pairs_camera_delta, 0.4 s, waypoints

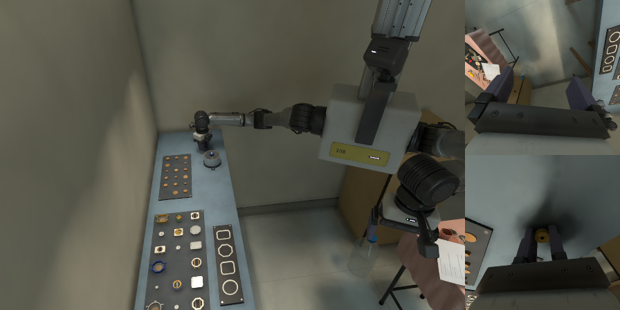R -159 -46 1560, 1 80 60, 61 -48 63, 24. L 365 183 629, 1 80 60, -93 -21 30, 94. Camera 914, -1 -80 -60

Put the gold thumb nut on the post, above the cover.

R: position x=+1 y=-32 z=-29 rotation rx=-0.1 ry=-5.1 rz=-3.7 grip=-6 | L: position x=+0 y=+0 z=+0
